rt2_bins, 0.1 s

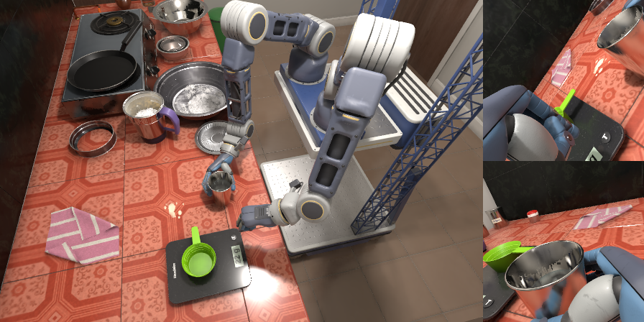R 621 282 60, -2 90 -43, 100 2 0, 58, tips 13 5 104, 17 76 105, 4 76 105, -10 74 102. L 578 435 107, 24 -6 -97, -94 25 -24, 0, tips 18 -37 67, 14 -40 105, 6 -36 62, -8 -33 56. Camera 666 757 820, -14 -59 -79, -97 22 0

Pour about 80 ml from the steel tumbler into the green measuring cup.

0 128 128 128 128 128 128 126 129 137 123 128 122 127 128 125 127 128 126 128 115 131 139 128 128 128 255 128 128 128 128 128 128 128 128 128 128 128 128
